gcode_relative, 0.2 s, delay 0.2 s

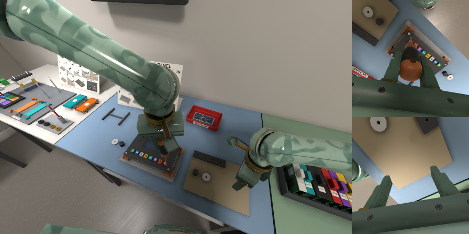R 318 -207 96, -1 -1 -100, 83 -56 -1, 73. L 342 65 231, 0 0 -100, -19 98 0, 31. Base. Camera 140 7 572, 69 7 -72, 10 -100 0

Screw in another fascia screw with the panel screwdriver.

T2 G91 G1 X0.4 Y0.5 Z-1.3 A0.1 B0.1 C3.0 S0.0
